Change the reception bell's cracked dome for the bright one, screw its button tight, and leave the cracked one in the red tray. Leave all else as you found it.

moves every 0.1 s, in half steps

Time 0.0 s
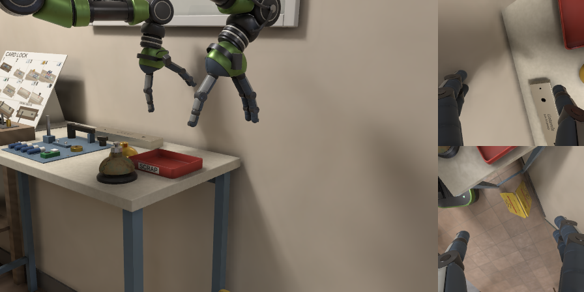C514 R507536459500600500584500554126t500425646i512574647m488574647e457450419 L469536548540588526426548453126t500575645i512426647m488426647e386474495

R492496495t500501500i500499500m500499500 L496498498t500499500i500501500m500501500
R500500488500506496500t500509500i500491500m500491500 L498498489502508503500t500491500i500509500m500509500
R512506481498514489500t500512500i500488500m500488500 L497500476508520509500t500488500i500512500m500512500
R526516466496528481500t500511499i500489499m500489499 L497500455515538517500t500489500i500511500m500511500
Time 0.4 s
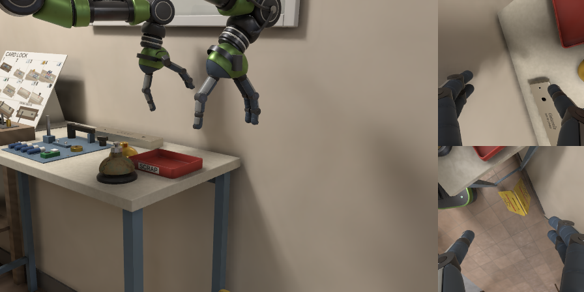C514 R508537458504600499587497549111t500435646i512563647m488563647e456452417 L469536546539589525421546460112t500565646i512436647m488436647e386475494

R541522451495542475500t500510499i500490499m500490499 L497502437519554524500t500489500i500511500m500511500
R551528433493556469500t500511500i500489500m500489500 L497502420522570529500t500489500i500511500m500511500
R556530418493568465500t500512500i500488500m500488500 L497502409525582534500t500489500i500511500m500511500
R550528408492578463500t500512500i500488500m500488500 L496504403525590534500t500489500i500511500m500511500
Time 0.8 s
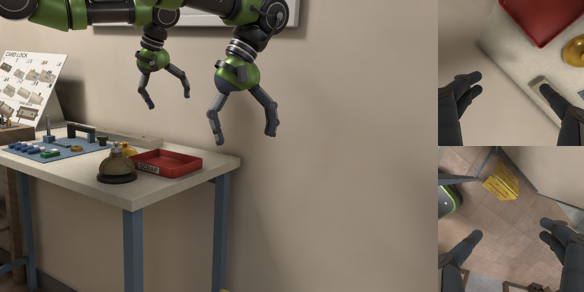C514 R519543446521597490597481516084t500449645i512550647m488550647e454462410 L468537532533592521406533505086t500552646i512449647m488449647e387478486

R542524401495582464500t500512500i500488500m500488500 L497504400523592535500t500489500i500511500m500511500
R530518397496586465500t500512500i500488500m500488500 L495504401520592534500t500489500i500511500m500511500
R517514395498586469500t500512500i500488500m500488500 L495504401519594533500t500495500i500504500m500504500
R504510396500588472500t500501500i500499500m500499500 L496506403517596532500t500481496i500515498m500515498
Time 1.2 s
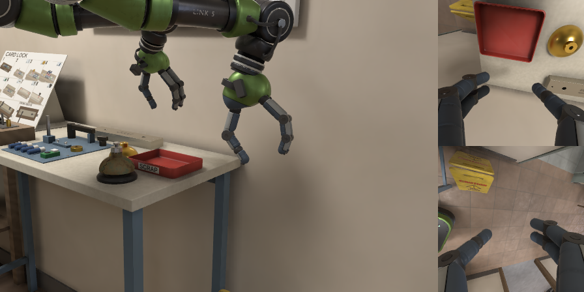C514 R524546427530591473586462466056t500463646i512536647m488536647e447475398 L468538514524596516421510561064t500541646i512460647m488460647e384482475

R491508398502588476500t500512498i500491499m500491499 L496506403516596530500t500495499i500504499m500504499
R480504403505588476500t500504500i500496500m500496500 L496504403513596530500t500481496i500515498m500515498
R470500406507590480500t500505500i500495500m500495500 L493506402509598527500t500507502i500496501m500496501
R460498412510590482500t500511498i500491499m500491499 L496504403506598526500
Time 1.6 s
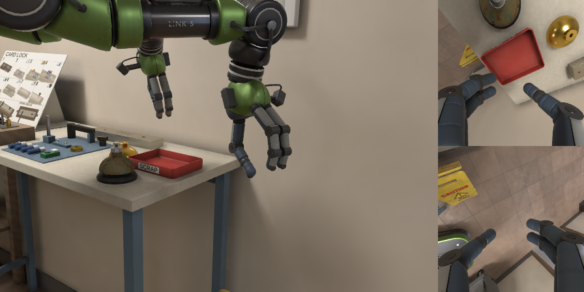C514 R521547409524589461549454426046t500469645i512531646m488531646e437485387 L468539496515598512470493595046t500531645i512468646m488468646e379486466

R450494418512590486500t500525492i500481495m500481495 L494506404504598526500i500492501m500492501
R443490427515588486500t500498500i500501500m500501500 L495506405503600524500t500505500
R437486433519588489500t500489503 L494506404499600522500
R432482443523588489500 L494506404498600520500
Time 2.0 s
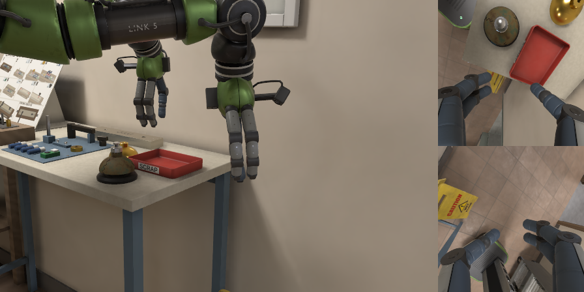C514 R511546396509592462498462408039t500472645i512528646m488528646e424492378 L467541478505600507532492594060t500539646i512462647m488462647e373490461

R428478452527588491500i500504501m500504501 L494504404495600519500
R427474462530586492500 L497504404492600518500
R428468473532582495500 L497504404489600516500
R435466480530572496500 L497506411488592514500
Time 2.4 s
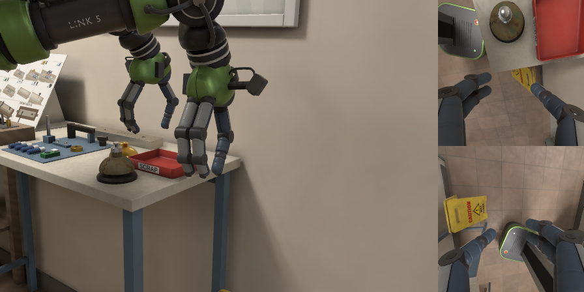C514 R498541389497598479449480417045t500469646i512530646m488530646e409497372 L467542460496600502582503557060t500539646i512462647m488462647e369491458

R445466489528560497500 L496504421488582512500
R456472493524546497500 L497502439489566509500
R470478497517534497500 L497500455491548505500
R481486499511520498500 L498500473493528504500
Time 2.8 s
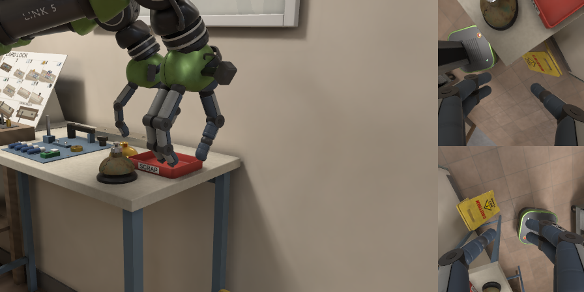C514 R492537388495600493428491431045t500469646i512530646m488530646e398499369 L466542450490600499597510524060t500539646i512462647m488462647e369491457

L497500488497514502500
hold
hold
hold
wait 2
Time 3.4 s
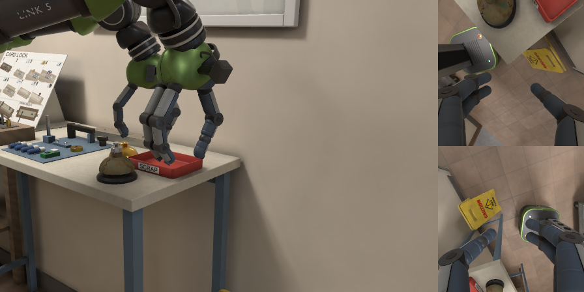C514 R491536388495600495426493434045t500469646i512530646m488530646e397499369 L466543448489599498598511518060t500539646i512462647m488462647e369491457

R496496500 L494498501
R494496501 L494496501
hold
hold
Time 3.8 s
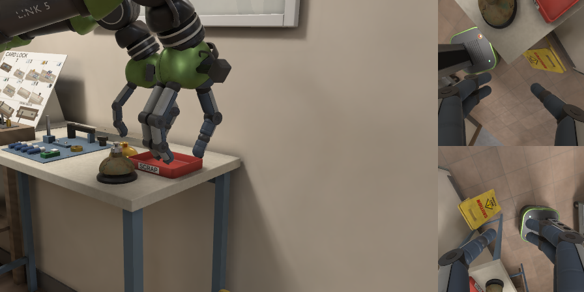C514 R490536389495600495426493433045t500469646i512530646m488530646e396499369 L466542449489599498598511518060t500539646i512462647m488462647e369491457

hold
hold
R497498499 B500502506
B499509521
B498516538
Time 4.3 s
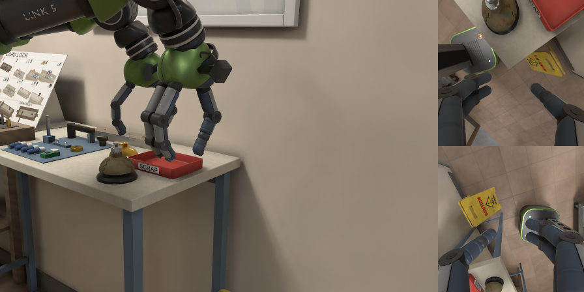C514 R490536395494600496429493430045t500469646i512530646m488530646e396499371 L463542455489599498597511522060t500539646i512462647m488462647e367491459

B497522551
B496524556
B496522551
B498516538
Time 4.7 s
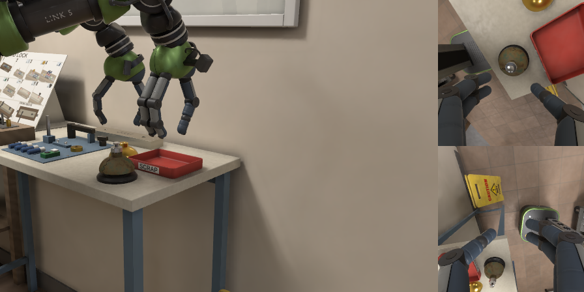C514 R481535428496600494440493420045t500469646i512530646m488530646e394499387 L445542482490599496592511537060t500539646i512462647m488462647e351492469

B499508520
hold
hold
L504500495
